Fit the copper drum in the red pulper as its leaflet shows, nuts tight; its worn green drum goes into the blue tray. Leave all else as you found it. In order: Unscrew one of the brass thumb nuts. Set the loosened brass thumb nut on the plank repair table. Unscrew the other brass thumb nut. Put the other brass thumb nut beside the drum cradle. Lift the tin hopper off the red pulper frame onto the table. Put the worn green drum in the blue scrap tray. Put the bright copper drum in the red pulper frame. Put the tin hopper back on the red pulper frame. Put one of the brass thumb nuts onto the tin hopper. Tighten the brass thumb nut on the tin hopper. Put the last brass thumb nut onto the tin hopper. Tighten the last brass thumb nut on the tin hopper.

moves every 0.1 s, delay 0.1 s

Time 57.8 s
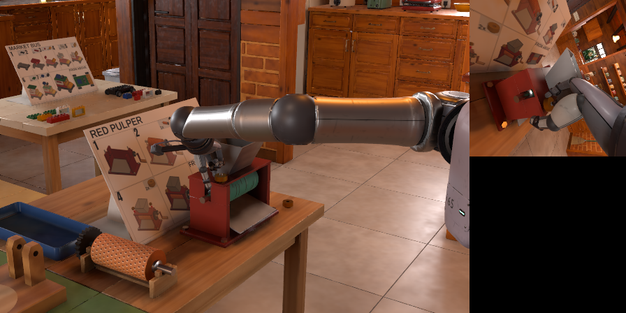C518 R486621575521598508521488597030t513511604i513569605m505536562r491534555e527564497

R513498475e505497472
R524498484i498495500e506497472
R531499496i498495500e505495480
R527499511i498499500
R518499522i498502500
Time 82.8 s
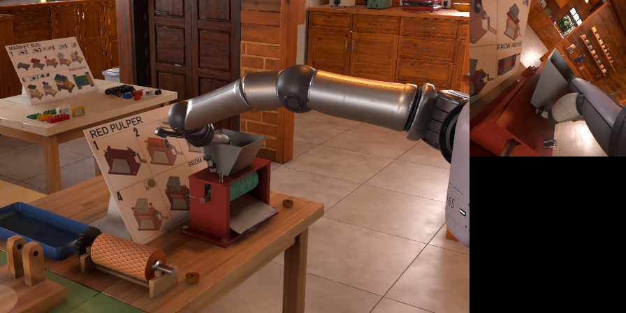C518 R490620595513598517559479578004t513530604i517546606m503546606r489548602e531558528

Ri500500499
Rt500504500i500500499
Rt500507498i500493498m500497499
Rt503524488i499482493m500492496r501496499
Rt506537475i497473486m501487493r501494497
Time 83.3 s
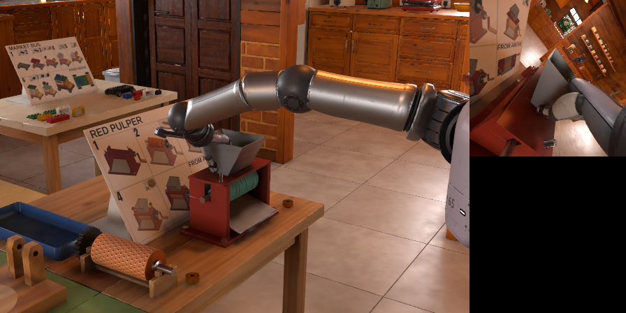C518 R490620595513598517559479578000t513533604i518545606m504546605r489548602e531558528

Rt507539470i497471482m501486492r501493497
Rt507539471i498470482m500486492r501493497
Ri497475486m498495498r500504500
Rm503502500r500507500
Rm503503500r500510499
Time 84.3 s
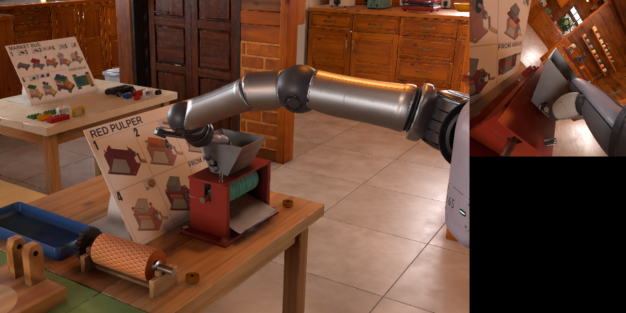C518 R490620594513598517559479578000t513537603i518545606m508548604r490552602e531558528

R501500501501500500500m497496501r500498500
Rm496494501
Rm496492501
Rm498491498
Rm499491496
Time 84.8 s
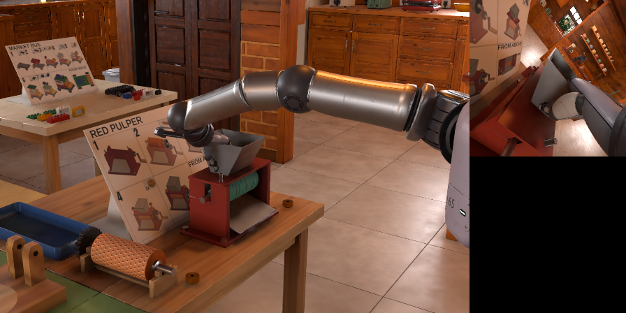C518 R490620594512598517559479578000t513537603i518545606m505547608r490550602e531558528

Rm501493495
hold
R502499500
R502493500
R501486500
R501477500
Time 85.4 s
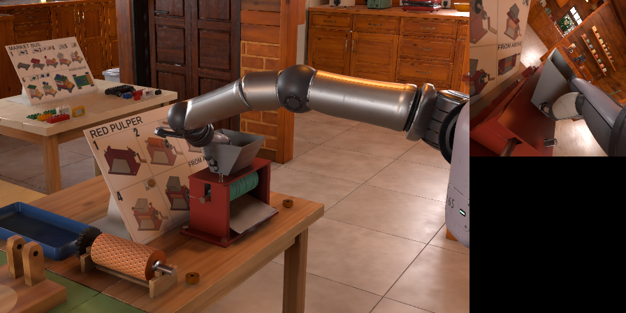C518 R490620595513598517559479578000t513537603i518545606m507547607r490550602e531557528

R501469499
R501466498m500499498
R501467498m500499497r500500499
R501474498m500500497
Rm500498496
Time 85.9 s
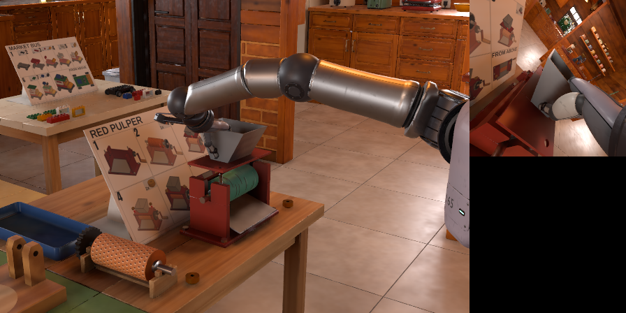C518 R490610595512598517559480578000t513537603i518545606m507548605r490551602e532550527

Rm499495496r500499499
Rm499493497r500498499
R502496499501500499500
hold
Rm499498501r500500501
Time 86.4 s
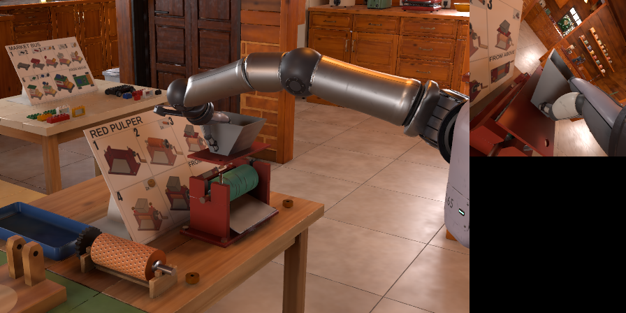C518 R490607595513598517559479578000t513537603i518545606m508548604r489550601e532549527

Rm498497502
Rm498495502r501499502
Rm498494500e495507493
Rm499492498r501497500e493511487
R501497498m499492494r500497499e492514484
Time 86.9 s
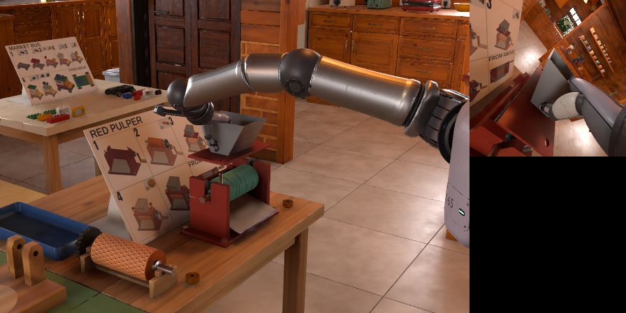C518 R490607595513598516559479578000t513537603i518545606m506547608r490550603e531551525

Re492516485
R501495498e494514487
R501482498502498499500e496504487
R501466497502496499500e500488487
R501447495502493499500e504472486
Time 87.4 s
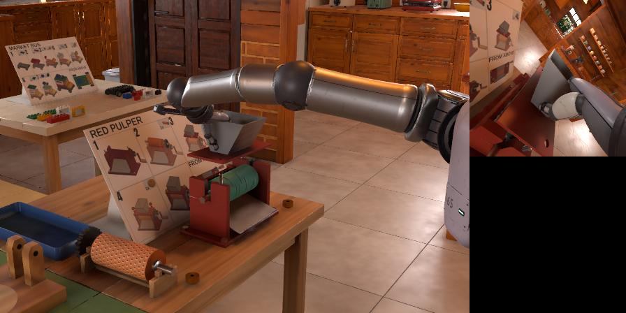C518 R490604595513598517558479579000t513537603i518545606m506547606r490549603e529553520

R502434494501491499500e508464485
R502429490501488499500e510460481
R501431486501484499500e513459476
R500437481502480499500e516458469
R500444476502477499500e519459465
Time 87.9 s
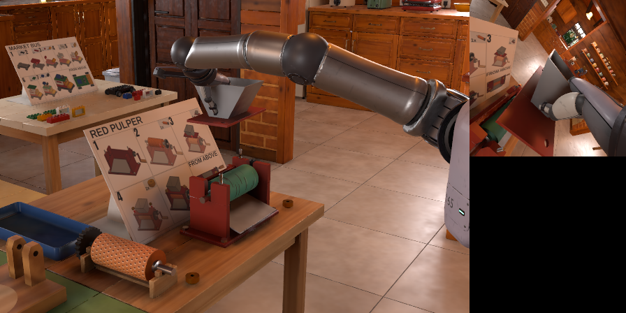C518 R489580591510598519543478588000t513537603i518545606m506547606r490549603e533538511

R500457472502475499500e520463461
R500471470502475499500
R500484469502474499500
R500492468502474499500
R500495468501474499500
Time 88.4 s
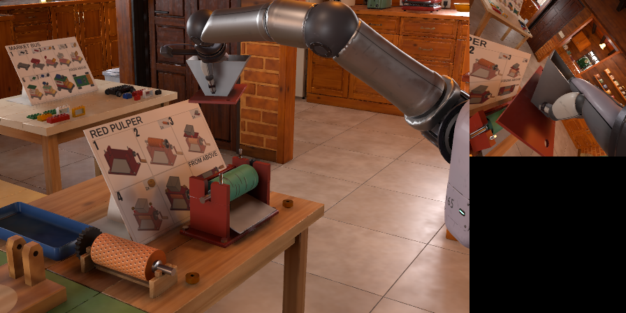C518 R488569581503597523510477597000t513537603i518545606m506547606r490549603e541525497

R500496467501474500500
R500496467501474500500
R499497467502474500500
R499497467502474500500
R499498467502474500500
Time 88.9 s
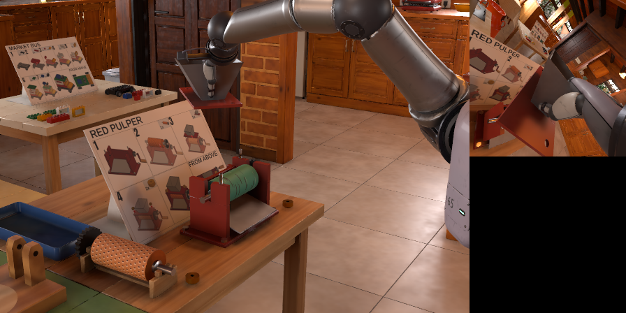C518 R487569568495597523476476594000t513537603i518545606m506547606r490549603e552517487

R500500468501474500500
R500506469501475500500
R500524473501476500500
R500544476501479501500
R500560479501480501500
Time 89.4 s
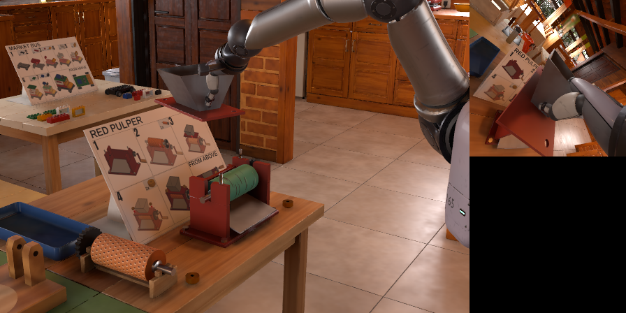C518 R486576557488597521446476581000t513537603i518545606m506547606r490549603e559511486

R500568482501482501500
R501571485501484501500
R501572488501487501500
R502572491500491501500
R502572494500493501500
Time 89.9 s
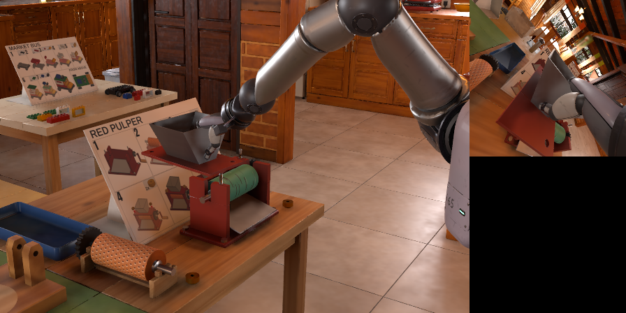C518 R485601552484597519431476568000t513537603i518545606m506547606r490549603e552517487

R502573496501494501500
R502572497501495501500
R502571497501495501500
R503567498501496501500
R503560498501496501500
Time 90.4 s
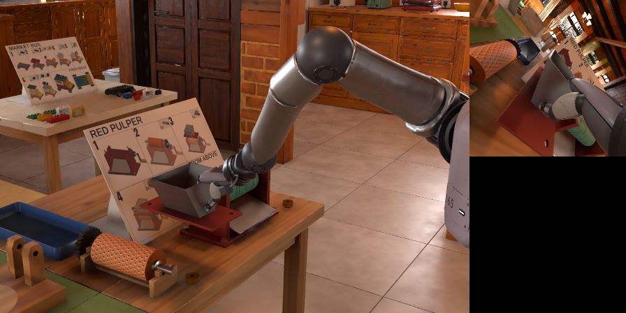C518 R485634551483597517426476562000t513537603i518545606m506547606r490549603e534540489

R503551498501496501500
R502539498
R502529499
R502521499
R502517499
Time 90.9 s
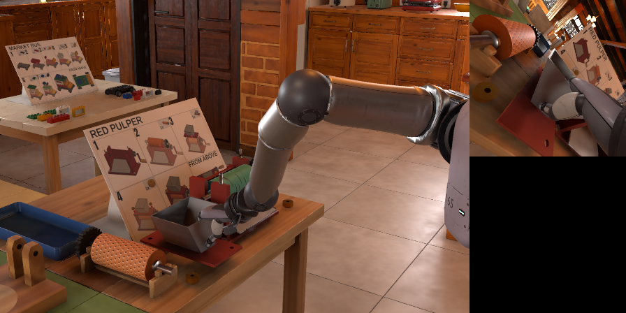C518 R485651551482597517423476560000t513537603i518545606m506547606r490549603e529555490

R501515499
R502513499
R501509499
R502504499500500502500
R501500499
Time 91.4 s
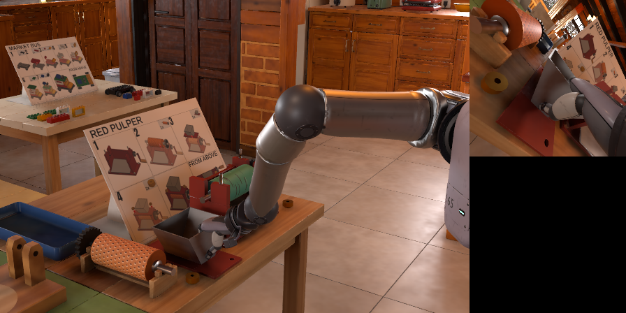C518 R485656551481597517424475560000t513537603i518545606m506547606r490549603e528560491

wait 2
R501500499t505531479i498478489m500499499r500501499
Rt502513494i499491497
Rt500499500i500501500m500501500r500501500
Rt500498500i500502500m500501500r500501501
Rt500497500i500503500m500503500r500503501
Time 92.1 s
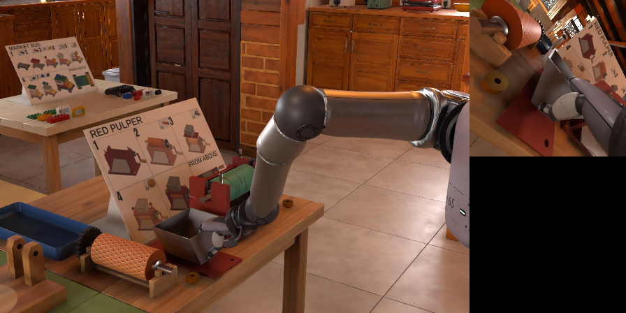C518 R485656551481597516424475560001t513534603i518547607m506549606r490551603e528560491

Rt500497500i500504500m501504500r500504500
Rt500488501i500513499m500511500r500511499
Rt500480501i500520497m499516499r500516499
Rt500474501i500525498m498520500r501524498
Rt499472500i500526499m498525499r500525499
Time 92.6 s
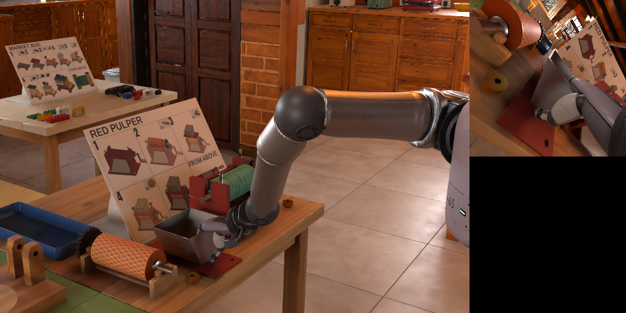C518 R485656551480597516424474560035t513518604i518566605m506565606r490568602e528560491

Rt500472499i500520500m498521499r500519500
Rt500473497i500511500m498514499r499509500
R503504499500500499500t500475495r499503500
Rt500480494
Rt500485495
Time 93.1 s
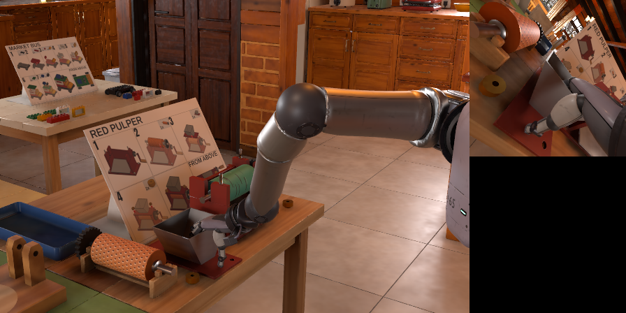C518 R485655551481597516424475559079t513494604i518586605m503585605r489586602e528559491

R502505499t501492496
Rt501498499
Rt502502501
Rt503505503
Rt503507503
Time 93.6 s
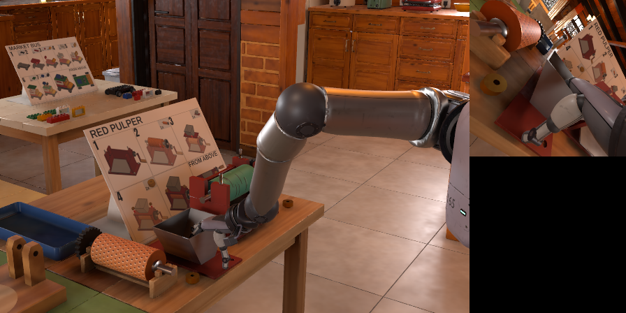C518 R486655551481597516423476560081t513487601i518586605m503586605r489586602e528559492

Rt502510503
Rt501511503
Rt501512503
Rt501513503
Rt501513503
hold
Rt500511502
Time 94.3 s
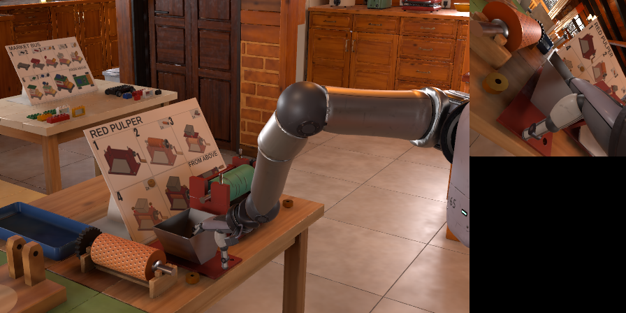C518 R486655550482597515423476560081t513490603i518586605m503586605r489586602e528558492

Rt500510502
Rt500509501
Rt500508501
R499503501t500507500
R499494501t500504500
R500482500t499503500
R501467498
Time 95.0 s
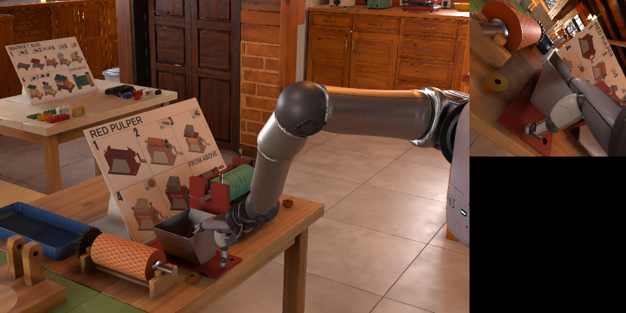C518 R486654551482597516423476560076t513497604i518586605m503586605r489586602e529557491

R503454496500499501500t499497501
R504448496500499501500
R505447497500499501500t500497500
R508449502503499504500
R513453507506499509500e515469494
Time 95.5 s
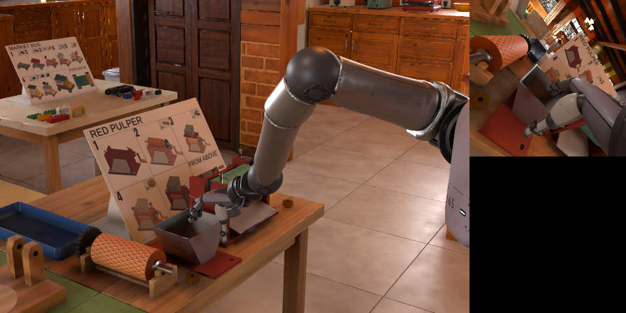C518 R487635550479597516423474559079t512494604i518586605m503586605r489586602e534540490

R521463512510499514500e509482499
R528474515513499518500e501493508
R534485517515499519500e494504516
R536491519516499520500
R537497522516499521500
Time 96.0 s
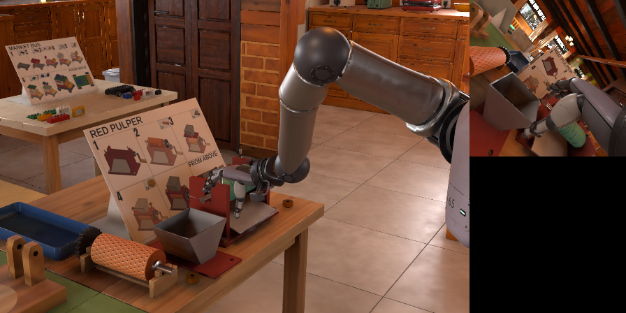C518 R496625556459586531431449551080t512494604i518586605m503586605r489586602e534538493

R536499527515499520500
R533501539514499519500
R529501552511498516500
R519500564506498508500
R509499570500498499500
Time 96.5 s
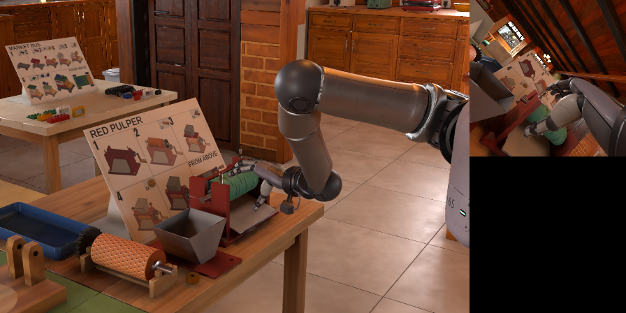C518 R507624570441569543444427540080t512494604i518586605m503586605r489586602e528551502

R500498568496498494500e501512541
R497498561495499492500
R497499550497499495500
R499500539499499498500
R500501525
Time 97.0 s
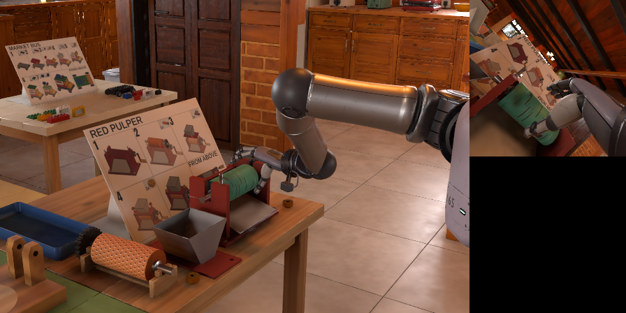C518 R507624594444574538439432541080t512494604i518586605m503586605r489586602e528557519

R501500513
hold
hold
hold
R494507505
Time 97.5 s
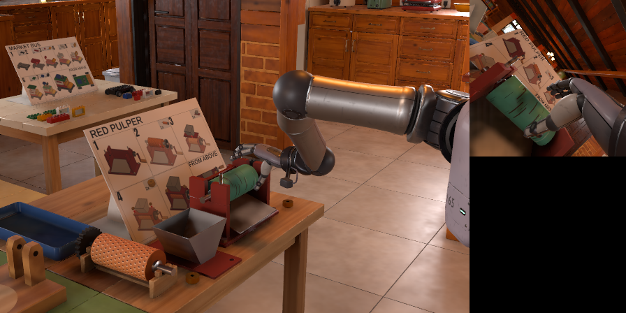C518 R507625599444573538439432541080t512494604i518586605m503586605r489586602e529559524

R488516509500500501500
R482523513
R481525513
R482522512
R485518509
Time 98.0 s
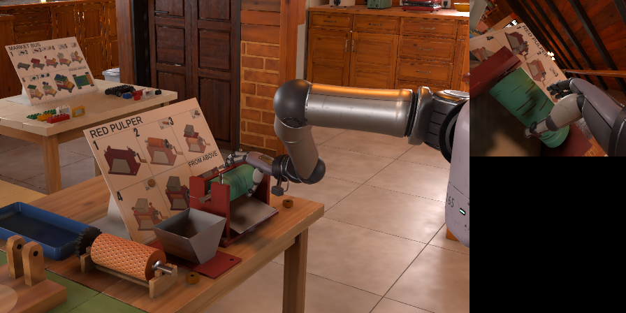C518 R501633604443573538440432541080t512494604i518586605m503586605r489586602e530566528

R490512505
hold
R499502501
hold
hold
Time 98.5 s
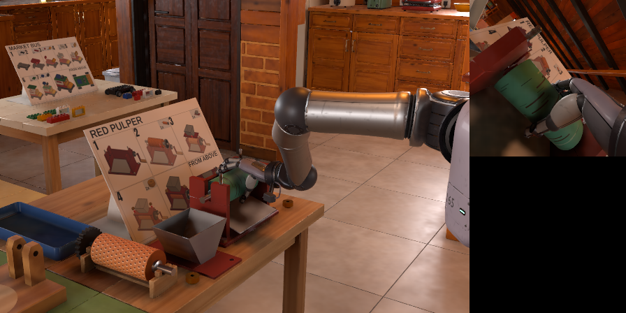C518 R498636606443573538440432541080t512494604i518586605m503586605r489586602e531569530

hold
Rt500506500i500494500m500495500r500495500
Ri500493500m500494500r500494500
Rt500506500r500494500
Rt500506500i500494500m500499500r500494500
Rt500507500i500494500r500494500
Rt500502500i500493500r500494500
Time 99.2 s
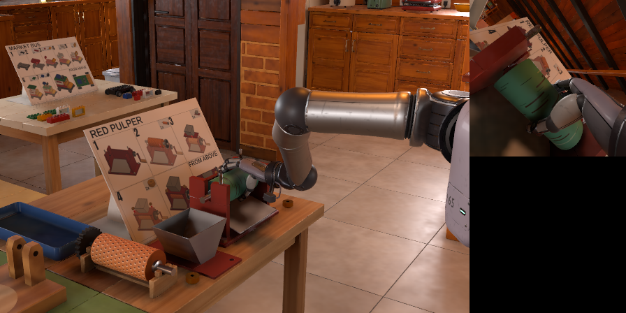C518 R499636606443573538440432541066t512501604i518578605m503581605r489578602e531569530

Rt501520500i499489501m500494501r500497501
Rt503539494i499479499m500487500r501494501
Rt505554484i499470496m500483498r501492500
Rm500487498
Rt505552483i499468495m500486498
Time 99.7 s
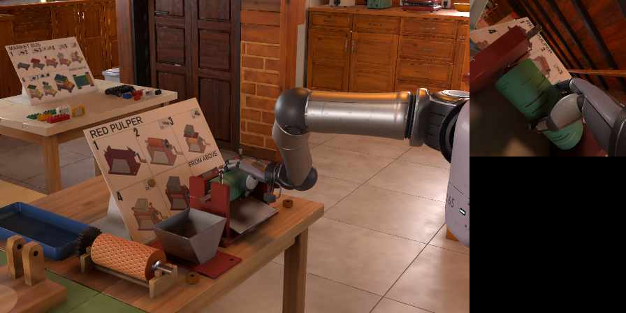C518 R499636606443573538439432541060t513503605i518576605m503576605r490577602e531569530

hold
Rr500491500
Rt504552482
hold
R500496499
R501486499
R501474499
R501459499e498474491
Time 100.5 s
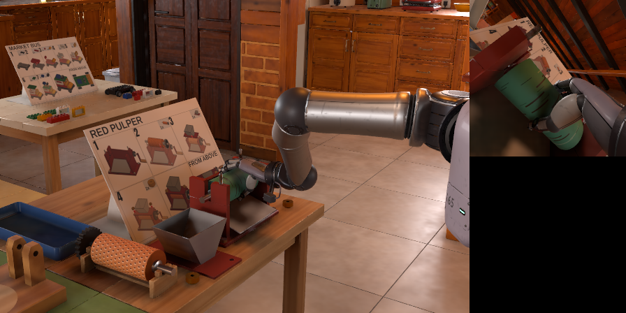C518 R498636606444573538439432541060t513503605i517575605m503575605r489576602e530567529

R502449497e498468487
R502440495500498499500e499465485
R501439494499496496500e501461484
R497442488496492492500e504460486
R494449481494488488500
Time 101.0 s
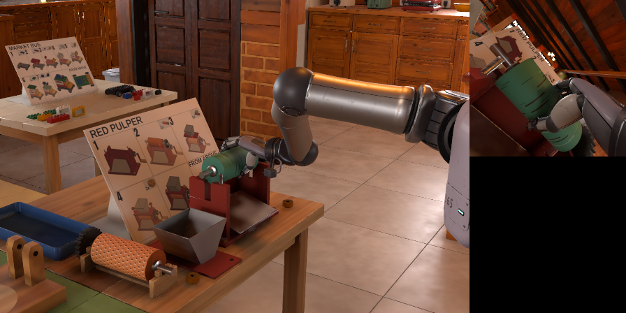C518 R498617605444575535437434540060t514502605i517574605m503575605r489575602e530553523

R491459472493485485500
R488468464493483484500
R485477458494483483500t501553482i501470495m501488498
R483483455494483482500
R482487452495483482500
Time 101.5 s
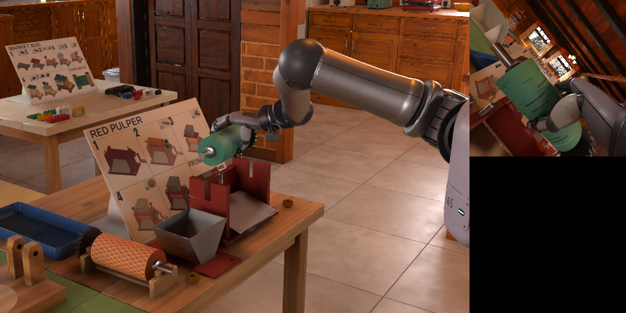C518 R493605593455588517418452531060t513503605i518574605m503575605r489576602e532542515

R481490449496483482500
R480492448497483482500e501495469
R480493447498483481500
R479494447499483481500
R479494447499483481500
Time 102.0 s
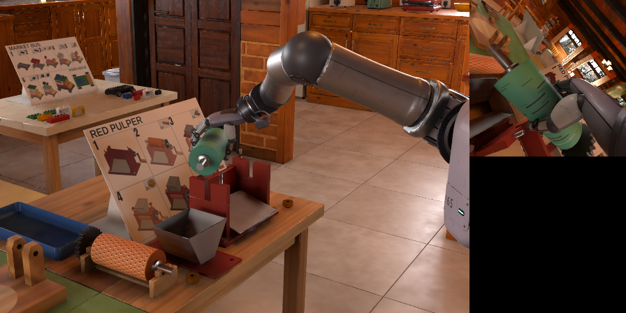C518 R485604573476597504404476512060t512503604i519575605m504576605r489577602e532540503

R479494446500483481500
R479494446500483481500
R479495446501483481500
R479495446502483482500
R480497448504483482500
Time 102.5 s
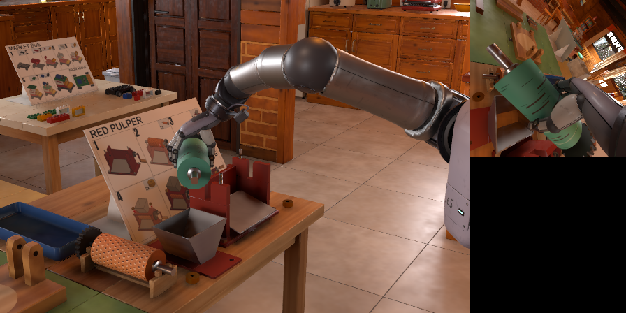C518 R476604552502600500401502489060t511503604i519575605m504576605r489577602e532542493

R481498450505483482500
R482501453506483482500t505552483m500486498r500491500
R483504456506483482500
R486510462506483483500
R490514470507484484500
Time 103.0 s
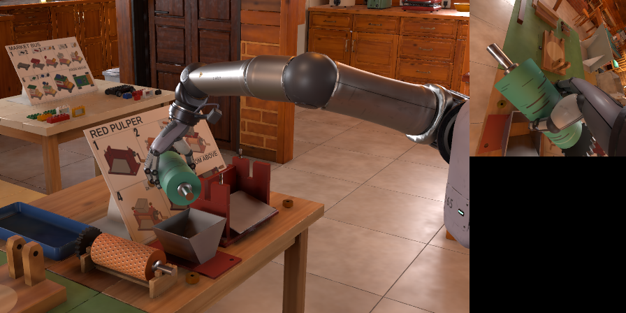C518 R469606534526596510410528467060t511504604i519575605m504576605r489578602e531548490

R494511480505488489500
R498505490
hold
R502496498
hold
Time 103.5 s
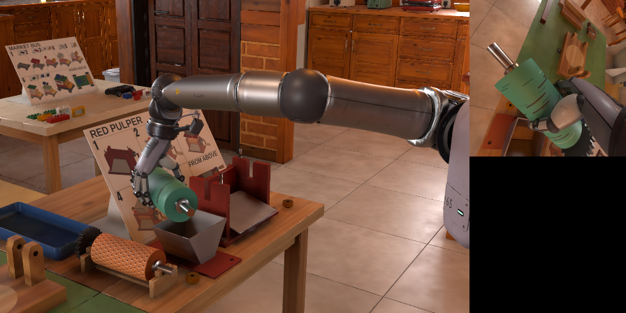C518 R467611529536591519419541458060t511504604i519575605m504577605r489578602e530553491

hold
Rt506552483i498469495r500491500
hold
R502494498
R503494497
hold
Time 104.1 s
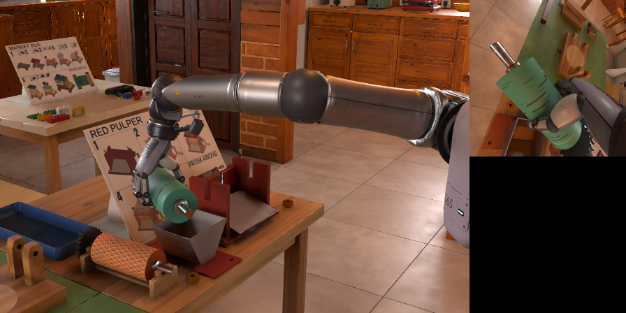C518 R467611528536591519419541458060t514504605i517576605m503577606r489577602e530552491

hold
hold
hold
B501498501
B504493503
Rt503551483i500468495 B509485506
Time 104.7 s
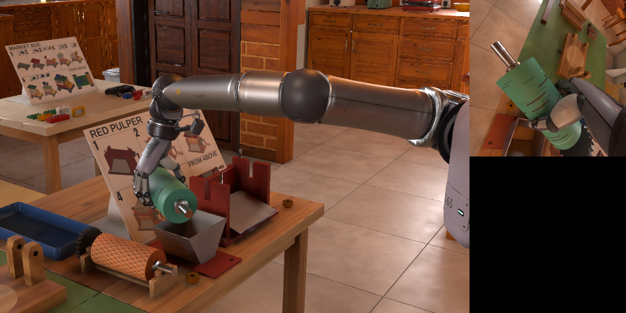C518 R467610528536591519419541458060t514504605i517576605m503577606r489577602e529552491

B515477510
B520469513
B525463516
B528457518
B532452520
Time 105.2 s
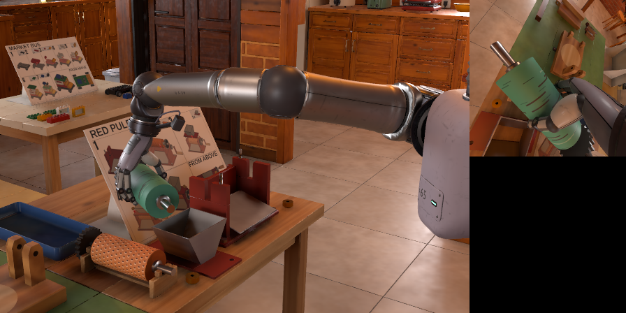C518 R453611535535591520421541454060t514504605i518576605m503577606r489577602e515553502

Rt502551483 B535447523
B537444524
B538441525
B539440525
B540441526
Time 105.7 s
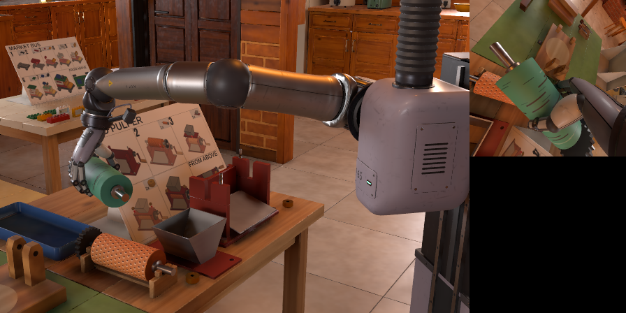C518 R426611548533591523425541448060t513504605i518576605m503577606r489577602e490552520

B539442525
R502494498501500500500 B537444524
R502494499 B535446523
B533451521
B529456519
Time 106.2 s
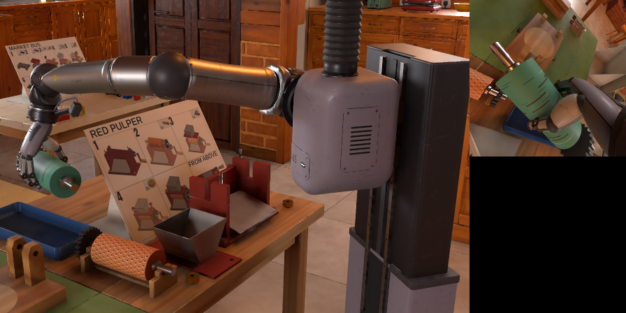C518 R396611558532591527430541441060t513504605i518576605m503577606r489578602e464552536

B525462517
R503494497 B520468514
B515476510
B510484507
B506491504
